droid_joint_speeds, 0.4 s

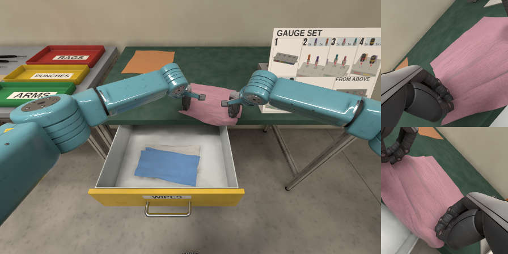R joints 84 35 -85 90 46 -66 63, 618 -163 867, -2 0 -100, 100 0 -2, 0, tips 15 44 122, 22 49 122, 5 49 122. L joints 85 8 -84 62 46 -61 54, 663 19 865, 1 0 -100, -99 14 -1, 0, tips 17 -44 122, 22 -56 125, 4 -53 123. Torso joints 260. Base. Head 0 49. Camera 164 0 1312, 66 0 -75, 0 -100 0

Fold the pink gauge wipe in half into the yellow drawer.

[0.01, 0.01, 0.01, 0.04, -0.02, -0.03, 0.04, 1.00, 0.000, 0.000, 0.000, -0.001, -0.002, 0.001, 0.000, -0.004, -0.001, 0.01, 0.01, 0.01, 0.03, 0.00, -0.03, 0.01, 1.00, 0.000, 0.000, 0.000, 0.000, 0.000, 0.000, 0.000, 0.000, 0.000, 0.000, 0.000, 0.000, 0.000, 0.00, 0.00]
